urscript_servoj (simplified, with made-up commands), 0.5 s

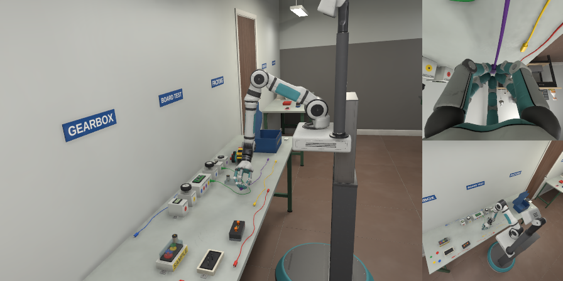R joints -10 53 122 -83 -39 -27, 449 226 91, 4 64 -77, -54 66 52, 12, tips 0 -17 146, 18 -1 146, 7 10 144, -8 10 144, -11 -4 144. Torso joints 833. Base. Camera -27 1761 843, 37 -89 -28, -93 -36 -8
servoj([-0.1688, 0.9165, 2.1277, -1.4492, -0.6787, -0.4786])
rq_move(235)
set_thumb([0.000, -0.017, 0.146])
set_index([0.018, -0.001, 0.146])
set_middle([0.007, 0.010, 0.144])
set_ring([-0.008, 0.010, 0.144])
set_little([-0.011, -0.004, 0.144])
set_torso([0.833])
set_base([0.000, 0.000, 0.0000])

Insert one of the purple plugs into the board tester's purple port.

servoj([-0.1646, 0.7990, 2.2107, -1.1239, -0.6339, -0.4399])
rq_move(238)
set_thumb([0.000, -0.014, 0.145])
set_index([0.012, -0.004, 0.144])
set_base([0.000, 0.000, -0.0001])
